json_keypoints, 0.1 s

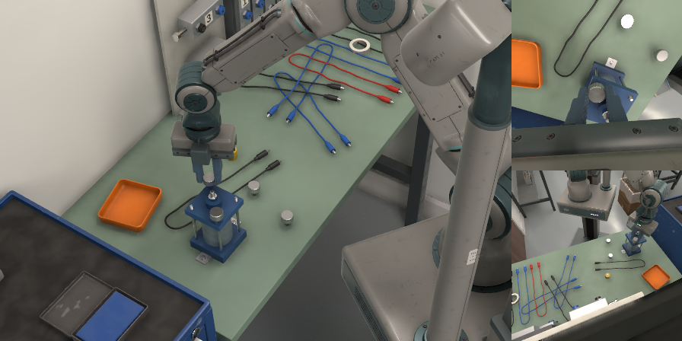R 382 398 148, 0 0 -100, -47 -88 0, 23. Base. Camera -678 629 1336, 65 -20 -74, -34 -94 -5
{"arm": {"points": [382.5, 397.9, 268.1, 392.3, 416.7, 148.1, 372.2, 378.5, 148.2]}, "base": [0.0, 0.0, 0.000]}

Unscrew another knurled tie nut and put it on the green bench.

{"arm": {"points": [383.0, 398.5, 267.9, 381.6, 407.8, 147.9, 383.0, 387.9, 148.0]}}
